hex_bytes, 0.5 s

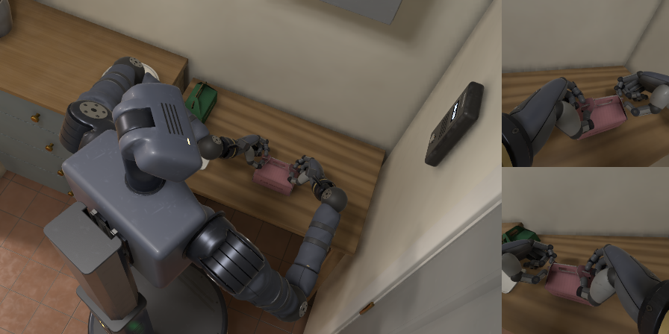R 264 1353 757, -65 70 29, 41 0 91, 7, tips 18 31 106, 18 62 108, 6 44 75, -10 40 66, -21 39 59. L 185 1354 791, 65 71 -27, -38 0 -92, 7, tips 18 -31 107, 18 -63 108, 6 -43 74, -10 -40 66, -21 -39 60. Base. Camera 1448, 9 87 49, 99 -10 0

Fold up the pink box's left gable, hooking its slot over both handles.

7D68017F5800800800EAC7F080380A8008008008008008008008008008008008007EB8037FF8168007EAEC180080080080880D809800800800800800800800800800800800800
